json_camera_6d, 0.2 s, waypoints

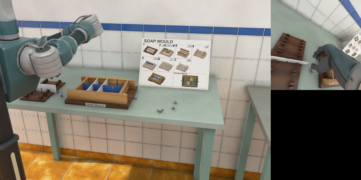R -461 -81 1517, 1 91 41, 51 -36 78, 20, tips 15 29 124, 24 64 125, 7 64 125, -10 40 66, -21 39 60. Base. Camera 669, -1 -91 -42
{"arm": {"position": [-0.461, -0.081, 1.517], "rotation": [-0.863, -0.204, 0.463, 0.506, -0.360, 0.784], "gripper": 0.020, "thumb": [0.015, 0.029, 0.124], "index": [0.024, 0.064, 0.125], "middle": [0.007, 0.064, 0.125], "ring": [-0.010, 0.040, 0.066], "little": [-0.021, 0.039, 0.060]}, "base": [0.000, 0.000, 0.000]}

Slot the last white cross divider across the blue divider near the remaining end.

{"arm": {"position": [-0.510, -0.079, 1.530], "rotation": [-0.955, -0.117, 0.271, 0.295, -0.390, 0.872], "gripper": 0.020, "thumb": [0.015, 0.030, 0.124], "index": [0.024, 0.064, 0.125], "middle": [0.007, 0.064, 0.125], "ring": [-0.010, 0.040, 0.065], "little": [-0.021, 0.039, 0.060]}, "base": [0.000, 0.000, 0.000]}
